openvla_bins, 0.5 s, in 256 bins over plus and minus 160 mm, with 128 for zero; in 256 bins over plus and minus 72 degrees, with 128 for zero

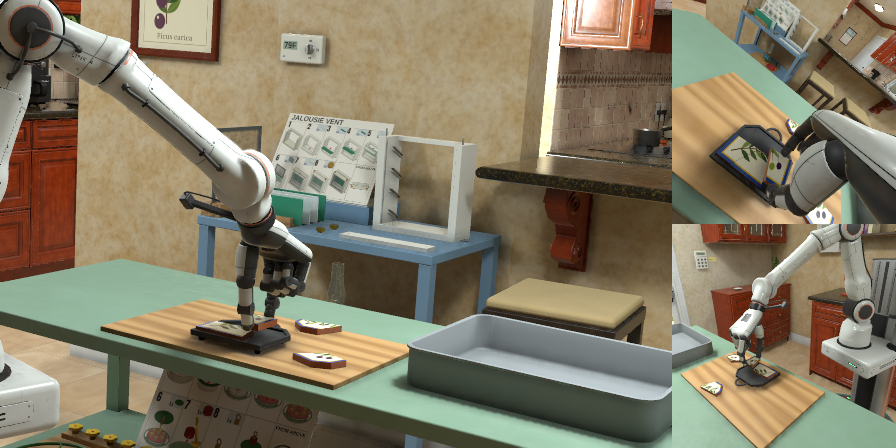R -135 160 1978, -9 98 18, 43 -12 89, 36, tips 21 27 177, 22 104 178, 9 64 89, -14 60 80, -31 60 73. Base. Camera 569, 6 -98 -17

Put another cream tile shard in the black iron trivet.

132 129 125 127 132 128 39 128 128 128 128 128 128 128 128 128 128 128 128 128 128 128 128 128 128
